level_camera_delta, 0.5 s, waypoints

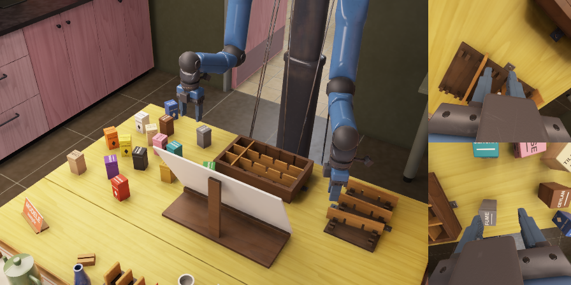R -88 924 1421, -1 100 0, -84 0 54, 62. L 387 985 1047, 0 100 0, 12 0 99, 28. Base. Camera 1074, 0 60 80, 100 0 0

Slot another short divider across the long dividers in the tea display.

R500500500 L580504426499537500500 B500500500
